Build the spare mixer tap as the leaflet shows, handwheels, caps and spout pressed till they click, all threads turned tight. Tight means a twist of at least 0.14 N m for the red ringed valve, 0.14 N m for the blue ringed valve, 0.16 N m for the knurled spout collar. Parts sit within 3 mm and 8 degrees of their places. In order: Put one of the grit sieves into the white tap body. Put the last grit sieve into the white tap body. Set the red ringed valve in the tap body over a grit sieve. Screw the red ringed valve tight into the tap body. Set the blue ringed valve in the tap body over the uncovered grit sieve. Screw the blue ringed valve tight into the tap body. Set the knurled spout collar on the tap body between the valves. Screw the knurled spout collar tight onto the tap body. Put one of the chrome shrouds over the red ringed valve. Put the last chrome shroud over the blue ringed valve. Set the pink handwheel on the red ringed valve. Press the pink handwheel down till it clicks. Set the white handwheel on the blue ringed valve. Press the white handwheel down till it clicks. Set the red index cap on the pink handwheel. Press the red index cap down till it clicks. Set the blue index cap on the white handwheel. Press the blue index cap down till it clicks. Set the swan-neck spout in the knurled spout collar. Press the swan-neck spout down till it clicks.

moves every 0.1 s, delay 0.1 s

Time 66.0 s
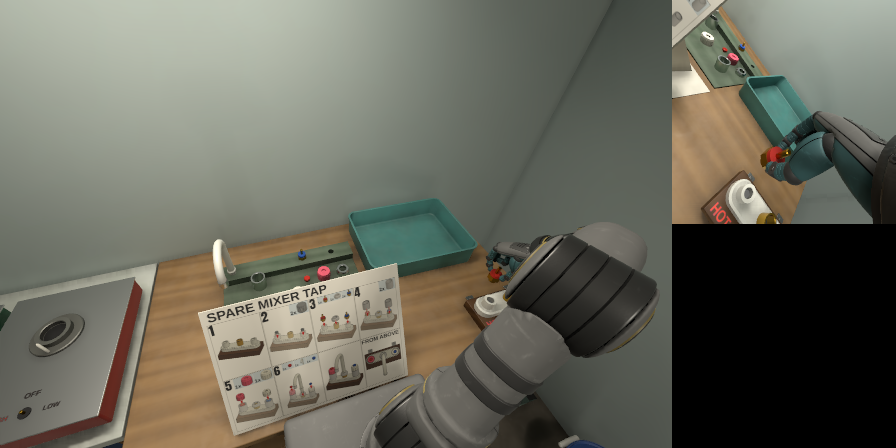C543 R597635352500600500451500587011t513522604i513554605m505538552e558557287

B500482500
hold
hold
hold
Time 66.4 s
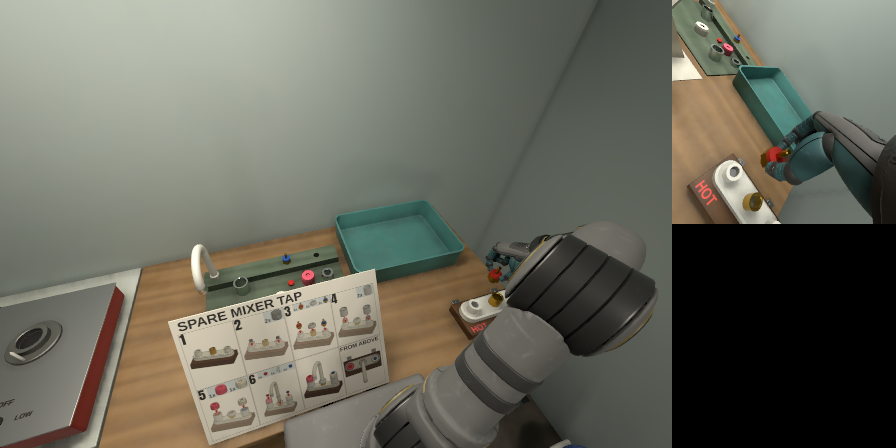C543 R596635351500600500450500587011t513522604i513554605m505538552e555557286

R501500501t502514496
hold
hold
hold
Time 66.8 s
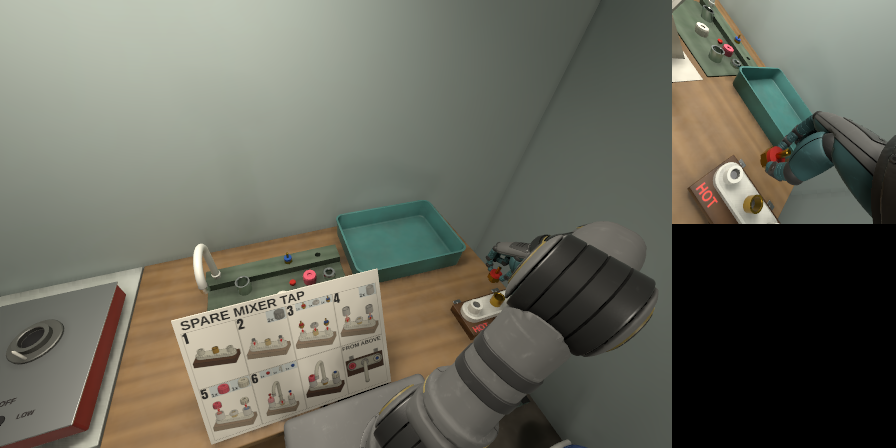C543 R596635352500600500450500587011t514523604i513554605m505538552e556557286

R500503500e500503500
R500509500e500510500
R500518501e500519500
R500526501e501525500
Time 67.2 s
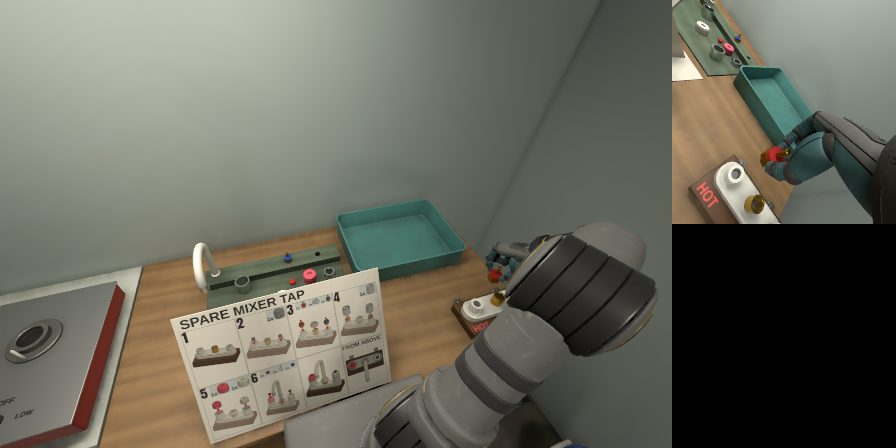C543 R596635351500600500450500587011t514523604i513554605m505538552e556557286

R500532501e502528501
R500532500e501528501
R499530500e501528501
R499528501e500527500
